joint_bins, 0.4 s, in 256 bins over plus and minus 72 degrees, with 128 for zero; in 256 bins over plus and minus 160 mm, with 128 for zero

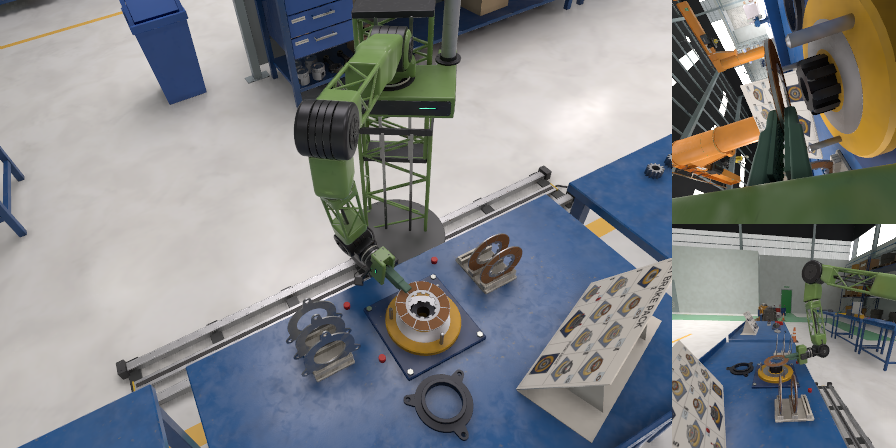R joints 5 72 124 126 91 -101, 804 132 105, 64 75 -14, -11 -9 -99, 5. Torso joints 894. Base. Camera 1537 178 1212, -65 -20 -74, -18 98 -10

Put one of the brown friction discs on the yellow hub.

128 130 127 128 131 126 0 128 128 128 128
